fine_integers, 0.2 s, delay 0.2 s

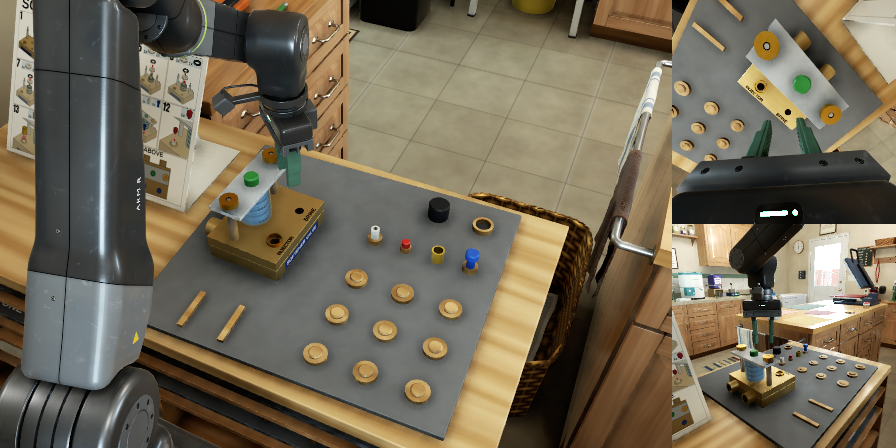R 572 65 986, 0 0 -100, 66 75 0, 35. Base. Camera -120 -365 1677, 63 32 -71, 44 -90 -1
57203,6486,98602,-11089,-29351,-9,3485,0,0,0

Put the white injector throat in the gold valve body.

60297,-1576,95143,-11423,-29254,37,3485,0,1,1
